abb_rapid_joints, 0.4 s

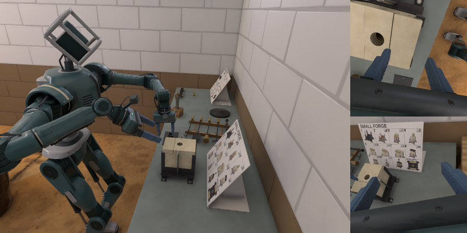R joints 78 83 -62 129 -108 52 32, 486 -273 415, 79 30 -54, 36 -93 0, 110. L joints 83 17 -84 88 -101 93 -20, 485 28 232, 8 1 -100, -100 0 -8, 62. Torso joints 420. Base. Camera 631 -977 826, -9 89 -44, 99 11 2
T_ROB_R: MoveAbsJ [78.0,82.6,-61.8,128.6,-108.4,52.4,32.2], vmax, fine, tool0;
T_ROB_R: g_MoveTo 110.0;
T_ROB_L: MoveAbsJ [83.4,17.2,-84.2,88.1,-100.7,92.6,-20.0], vmax, fine, tool0;
T_ROB_L: g_MoveTo 62.2;
Set_torso [420.1];
Set_base [0.0,0.0,0.0];

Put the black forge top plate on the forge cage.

T_ROB_L: MoveAbsJ [84.1,17.3,-83.6,88.9,-99.9,93.6,-19.3], vmax, fine, tool0;
